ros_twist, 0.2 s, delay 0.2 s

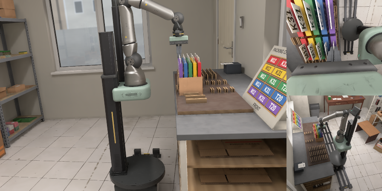R 333 -106 1069, 0 0 -100, -100 8 0, 1. Base. Camera 162 -1703 1251, -4 97 -25, 100 2 -7

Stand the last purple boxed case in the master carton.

twist: {linear: {x: 0.000, y: 0.000, z: 0.000}, angular: {x: 0.00, y: 0.00, z: 0.00}}
gripper: {position: 0.016}
cmd_vel: {linear: {x: 0.000, y: 0.000}, angular: {z: 0.00}}
